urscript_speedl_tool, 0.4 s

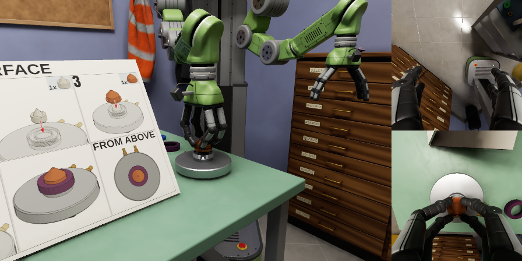R 16 199 628, 0 100 0, -70 0 71, 12, tips 19 -14 145, 18 14 145, -18 14 145, -18 -14 145. L 455 125 863, 0 100 0, -99 0 10, 126, tips 18 74 147, 18 -74 147, -18 -74 147, -18 74 147. Base. Camera 270, 0 26 96, 100 1 0

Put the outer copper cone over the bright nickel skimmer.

speedl(in_tool([0.001, 0.002, 0.016, 0.00, 0.00, 0.00]), a=5) # right
rq_move(255) # right
set_thumb([0.000, 0.000, 0.000]) # right
set_index([0.000, 0.000, 0.000]) # right
set_middle([0.000, 0.000, 0.000]) # right
set_ring([0.000, 0.000, 0.000]) # right
speedl(in_tool([0.000, 0.000, 0.000, 0.00, 0.00, 0.00]), a=5) # left
rq_move(0) # left
set_thumb([0.000, 0.000, 0.000]) # left
set_index([0.000, 0.000, 0.000]) # left
set_middle([0.000, 0.000, 0.000]) # left
set_ring([0.000, 0.000, 0.000]) # left
set_base([0.000, 0.000, 0.000])
